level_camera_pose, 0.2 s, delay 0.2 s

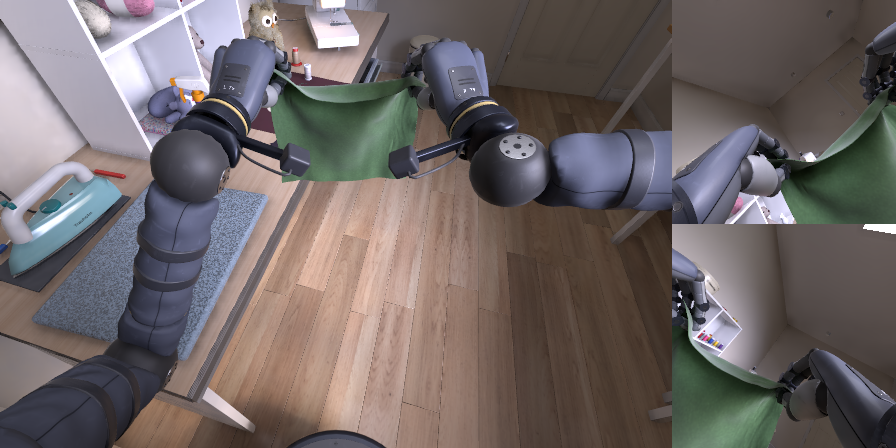R 111 227 459, -18 53 83, -11 -85 52, 0, tips 17 47 121, 21 59 126, 4 52 123, -13 51 122, -27 53 109. L -80 226 464, 20 53 83, -13 85 -51, 0, tips 15 -49 120, 20 -57 125, 4 -55 124, -13 -52 122, -27 -53 110. Base. Head 0 50. Camera 1367, 0 77 64, 100 0 0
R528557365482553583489415552000t500500500i500500500m500500500r500500500l500500500 L480556366520553583487585449000t500500500i500500500m500500500r500500500l500500500 B500500500 E500500

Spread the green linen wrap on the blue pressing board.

Rt501516492i499482493m500498499 L480557366520553583487585449000t504486492i500515494m501506497 B500500407 E500499
